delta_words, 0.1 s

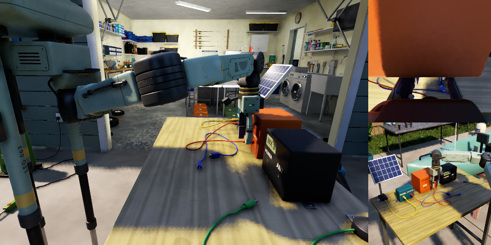R 220 253 664, 5 100 0, -6 0 -100, 42. Base. Camera 1118, 0 29 96, 100 -1 0

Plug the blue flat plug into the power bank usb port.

R left 3 up 12 near 2 cw 8 open 2 B500500500
